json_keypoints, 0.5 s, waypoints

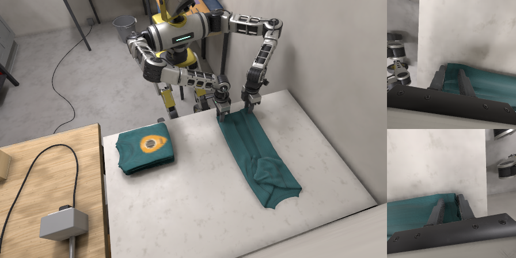R 474 28 15, 10 -2 -99, -98 14 -10, 32. L 494 184 15, 11 -1 -99, 98 -14 11, 31. Base. Camera 1007 -345 856, -52 22 -83, 43 90 -3
{"right": {"points": [461.9, 30.2, 134.1, 500.1, 24.5, 17.4, 448.5, 32.0, 12.0]}, "left": {"points": [480.4, 186.1, 134.0, 518.6, 180.9, 17.6, 468.7, 187.9, 11.9]}, "base": [0.0, 0.0, 0.000]}

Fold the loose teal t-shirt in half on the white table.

{"right": {"points": [467.0, 29.7, 131.7, 498.7, 25.0, 14.4, 460.1, 30.6, 10.3]}, "left": {"points": [485.5, 186.3, 130.2, 517.6, 181.9, 13.0, 479.0, 187.3, 8.8]}, "base": [0.1, 0.0, 0.000]}
